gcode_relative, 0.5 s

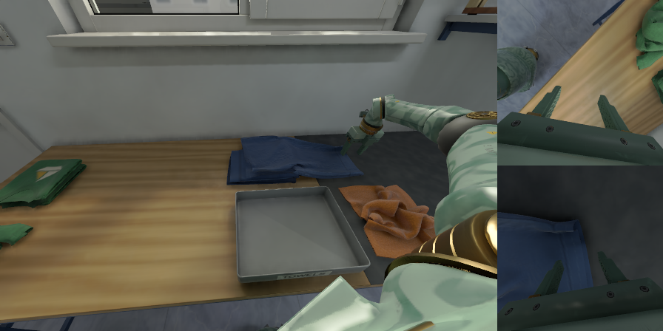R 436 -713 51, 14 -4 -99, -43 -90 -3, 65. L 459 309 167, 18 2 -98, 98 13 18, 70. Base. Head -30 42. Camera 159 -42 490, 64 -37 -67, -50 -87 0

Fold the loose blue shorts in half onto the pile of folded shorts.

T1 G91 G1 X-7.6 Y2.9 Z-25.3 A3.6 B1.0 C0.0 S65.2
